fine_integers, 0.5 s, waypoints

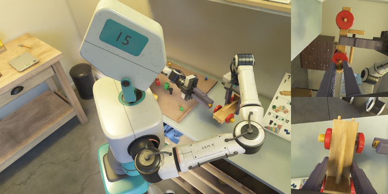R 505 -48 201, 1 0 -100, -26 97 0, 52. L 426 21 197, 25 -97 -1, 25 5 97, 17. Base. Camera -5 -581 987, 15 69 -70, 94 -32 -12
50485,-4776,20150,-4047,31068,1,5153,42627,2057,19721,15323,3994,-78,1697,0,0,0

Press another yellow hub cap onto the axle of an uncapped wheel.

50454,-4764,20223,-4047,31066,6,4158,42871,1120,19710,15234,4084,-9,0,21,16,-3
